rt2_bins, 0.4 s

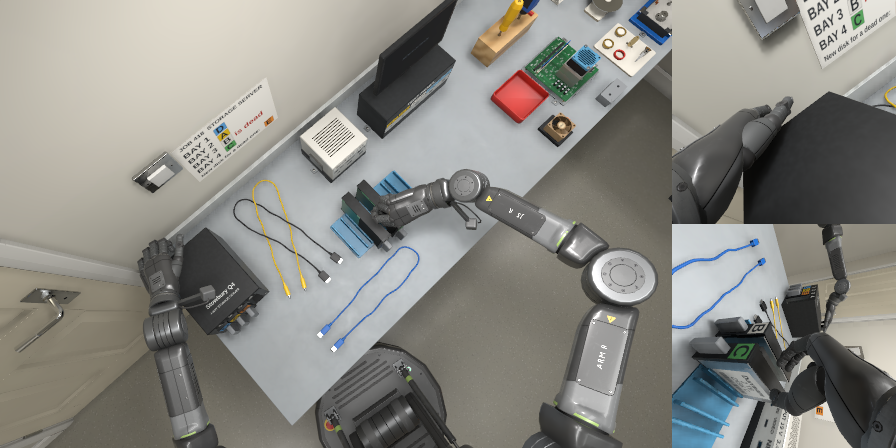R 573 -302 134, 59 13 -80, -17 98 4, 34, tips 15 22 124, 24 71 126, 6 71 125, -10 40 66, -21 39 59. L 735 201 107, 30 -15 -94, -95 1 -31, 0, tips 65 -96 80, 23 -80 105, 5 -84 111, -13 -78 106, -32 -68 91. Base. Camera 420 -53 1069, 19 -12 -97, -54 -84 0

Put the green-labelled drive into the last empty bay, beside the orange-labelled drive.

0 132 124 113 131 129 127 164 128 128 128 128 128 128 128 128 128 128 128 128 128 128 128 128 128 128 128 128 128 255 128 128 128 128 128 128 128 128 128 128 128 128 128 128 128 128 128 128
